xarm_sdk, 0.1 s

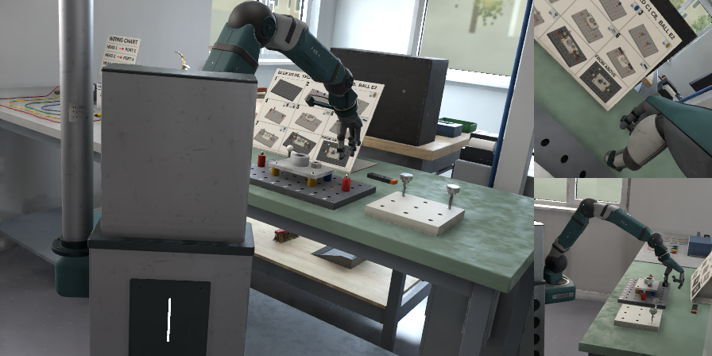R 489 -435 934, -5 -3 -100, 74 -68 -1, 28, tips 15 17 125, 15 76 126, 6 43 75. Base. Camera -976 -55 1272, 96 -10 -28, -8 -99 9
arm.set_servo_cartesian([489.4, -435.5, 934.2, -179.2, 2.9, 47.4])
arm.set_gripper_position(247)
arm.move_thumb(15.1, 16.9, 124.5)
arm.move_index(15.3, 76.4, 125.7)
arm.move_middle(5.9, 43.2, 74.7)
base.move(0.0, 0.0, 0.0)

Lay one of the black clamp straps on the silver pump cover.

arm.set_servo_cartesian([505.3, -490.3, 917.1, -179.9, 3.0, 45.4])
arm.set_gripper_position(200)
arm.move_thumb(15.1, 18.9, 124.5)
arm.move_index(15.3, 71.4, 125.7)
arm.move_middle(5.8, 42.6, 74.9)
base.move(0.3, 0.0, 0.0)
